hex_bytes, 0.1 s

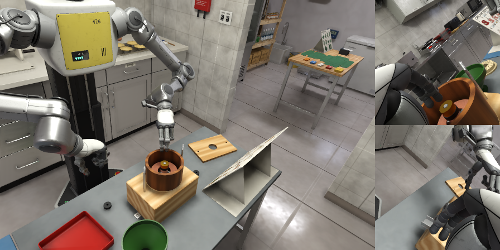R -263 601 590, 0 100 0, 55 0 84, 35, tips 14 25 134, 26 77 136, 7 76 135, -11 44 71. L -39 625 766, 8 92 -37, -19 38 91, 66, tips 12 -10 134, 26 -92 136, 7 -92 136, -11 -44 71. Base. Camera 865, 6 56 83, 100 -10 0

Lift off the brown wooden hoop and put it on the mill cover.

800800800800800800A8880080080080080080080080080080080080080282485B80080080088A80F7D98008008328007F6825800800800800800800800
